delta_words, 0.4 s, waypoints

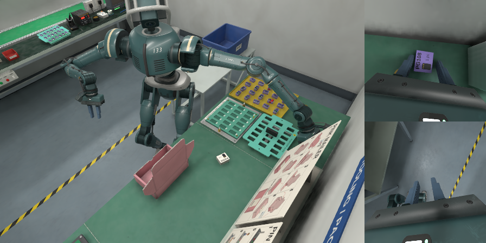R -520 856 840, -6 94 -33, -99 -1 16, 30. L 576 933 615, 37 82 -43, -76 0 -65, 57. Base. Camera 1755, -4 74 67, 100 6 0

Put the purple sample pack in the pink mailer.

R right 0 L away 1 tipaway 0 close 6 B500500500
